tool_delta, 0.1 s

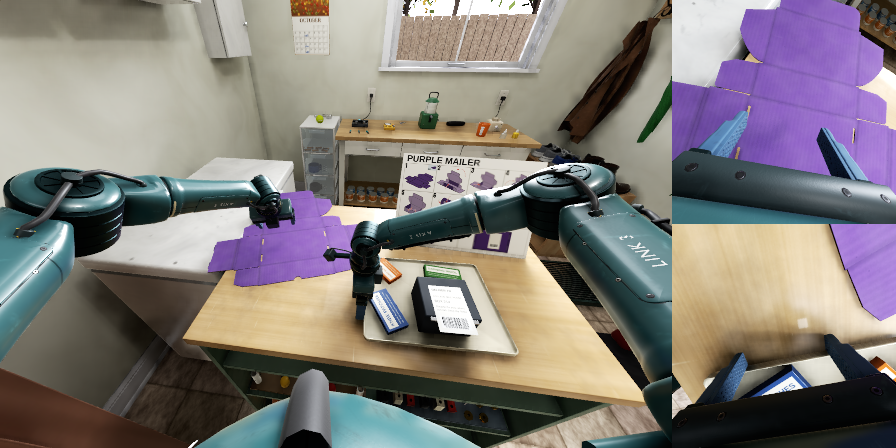R 65 527 348, 0 100 1, 9 -1 100, 100. L -190 446 563, -10 84 53, 98 -1 19, 90. Base. Camera 540, 0 63 78, 100 0 0

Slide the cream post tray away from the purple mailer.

R493501500500500500500 L500500500 B500500500
